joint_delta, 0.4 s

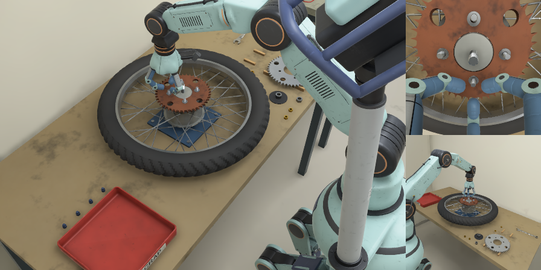R joints -9 35 69 -2 65 -100, 581 87 153, 1 -1 -100, -34 94 -1, 25, tips 0 -21 133, 18 11 133, -18 10 133. Torso joints 194. Base. Camera -168 777 1083, 44 -49 -75, -76 -66 -1

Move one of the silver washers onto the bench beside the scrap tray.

R501514515499471501501t500500500i500500500m500500500 B500500500
